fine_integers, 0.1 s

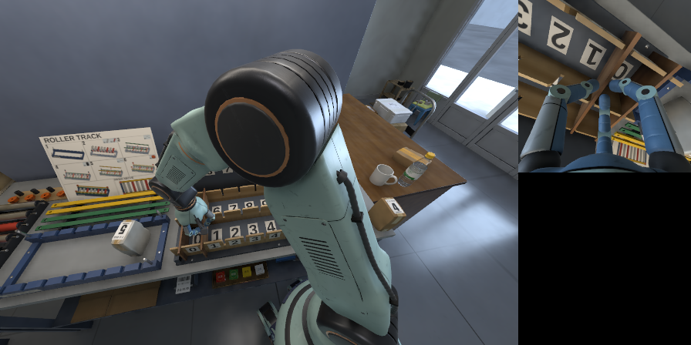R 385 208 954, 3 -3 -100, 36 93 -2, 18, tips 0 -18 146, 14 9 146, -15 8 146. Base. Head -30 47. Camera 41 170 1528, 58 -34 -74, -51 -86 0
38475,20781,95382,5659,30577,-446,1805,0,-1775,14634,1418,858,14618,-1450,836,14640,0,0,0,-5312,8279

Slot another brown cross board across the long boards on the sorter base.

38561,19717,98774,5997,30542,-578,1794,0,-1758,14633,1457,874,14612,-1456,845,14636,-13,9,-1,-5311,8262
